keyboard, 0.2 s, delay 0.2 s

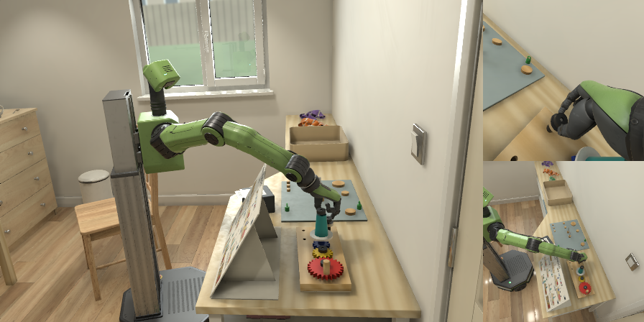R 248 644 1244, 1 100 3, 99 -1 12, 9, tips 9 31 125, 22 65 125, 6 45 69, -11 41 61. Base. Camera 737, -2 32 95, 100 6 0

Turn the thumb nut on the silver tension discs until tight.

> z7 thumb -2 -3 0 index 2 3 0
